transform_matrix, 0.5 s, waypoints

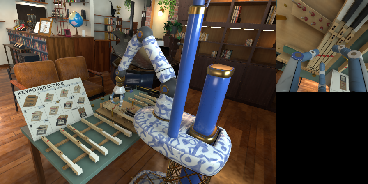R 479 -30 96, 5 -1 -100, -2 100 -1, 48, tips 0 -18 146, 34 20 147, -34 20 147. Base. Camera -282 758 650, 55 -74 -38, -78 -62 8
matrix: -0.999 -0.018 0.049 0.479 -0.018 1.000 -0.005 -0.030 -0.049 -0.006 -0.999 0.096; gripper: 0.048; thumb: 0.000 -0.018 0.146; index: 0.034 0.020 0.147; middle: -0.034 0.020 0.147
base: 0.000 0.000 0.000

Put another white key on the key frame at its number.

matrix: -1.000 -0.017 0.021 0.464 -0.018 1.000 -0.004 0.164 -0.021 -0.004 -1.000 0.108; gripper: 0.049; middle: -0.034 0.020 0.146
